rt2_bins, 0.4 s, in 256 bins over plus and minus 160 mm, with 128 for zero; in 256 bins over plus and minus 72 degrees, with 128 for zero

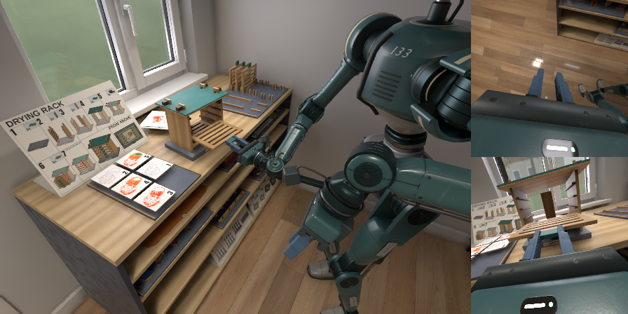R 527 -178 88, 75 -64 17, -65 -76 0, 31. L 404 398 228, 42 0 -91, -46 -87 -21, 24. Base. Camera 508 686 654, 1 -80 -60, -100 1 -2

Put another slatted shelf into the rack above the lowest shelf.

0 136 120 127 128 128 129 255 128 128 128 128 128 128 200 128 128 128
